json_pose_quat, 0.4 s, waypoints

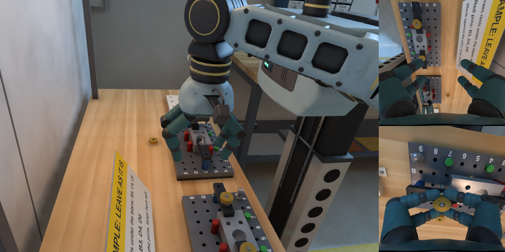R 313 -111 72, 0 0 -100, -15 99 0, 4, tips 19 -10 108, 19 10 108, -19 8 109, -19 -8 108. L 403 301 251, 0 0 -100, 100 -1 0, 64, tips 19 40 124, 19 -39 124, -19 -40 124, -19 40 124. Base. Camera 513 667 516, -20 -84 -50, -98 18 9
{"right": {"position": [0.313, -0.111, 0.072], "rotation": [0.001, -0.074, 0.997, -0.001], "gripper": 0.004, "thumb": [0.019, -0.010, 0.108], "index": [0.019, 0.010, 0.108], "middle": [-0.019, 0.008, 0.109], "ring": [-0.019, -0.008, 0.108]}, "left": {"position": [0.403, 0.301, 0.251], "rotation": [0.000, -0.711, -0.703, 0.001], "gripper": 0.064, "thumb": [0.019, 0.040, 0.124], "index": [0.019, -0.039, 0.124], "middle": [-0.019, -0.040, 0.124], "ring": [-0.019, 0.040, 0.124]}, "base": [0.000, 0.000, 0.000]}

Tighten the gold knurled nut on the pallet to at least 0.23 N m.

{"right": {"rotation": [0.000, -0.028, 1.000, -0.001], "gripper": 0.017, "thumb": [0.019, -0.018, 0.109], "index": [0.019, 0.018, 0.109], "middle": [-0.019, 0.017, 0.109], "ring": [-0.019, -0.017, 0.109]}, "left": {"position": [0.403, 0.300, 0.251], "rotation": [0.000, -0.711, -0.703, 0.000], "thumb": [0.019, 0.041, 0.124], "middle": [-0.019, -0.039, 0.123]}}
